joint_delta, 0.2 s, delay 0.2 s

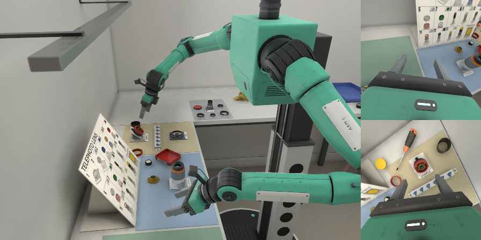R joints 61 56 -86 115 -134 77 86, 545 -295 164, 32 -13 -94, -37 -93 0, 77. L joints -34 48 8 122 -124 30 -14, 444 375 149, 74 -35 -57, -42 -91 0, 75. Torso joints 816. Base. Camera 482 1045 776, -8 -89 -44, -100 10 -1

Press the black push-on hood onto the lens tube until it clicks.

R480587502436490333313500 L501500500500500501500500 B500500500
